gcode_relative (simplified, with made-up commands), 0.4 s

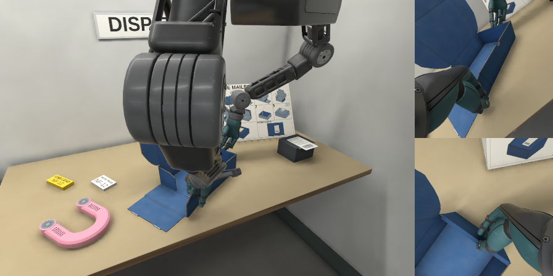R 271 -136 78, 2 79 -62, 13 -62 -78, 13, tips 15 30 126, 24 58 125, 6 59 125, -10 41 66. L 132 168 59, 0 1 -100, -83 56 1, 0, tips 15 -39 124, 17 -51 125, 7 -43 68, -10 -41 60. Base. Camera -262 647 577, 55 -72 -43, -79 -61 0

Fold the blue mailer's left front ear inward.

T1 G91 G1 X0.0 Y0.2 Z-0.4 A0.1 B0.2 C0.5 S0.0
T1 M100 (thumb) 0.4 3.8 -2.1
T2 G91 G1 X47.1 Y13.3 Z0.1 A1.5 B1.9 C10.3 S0.0
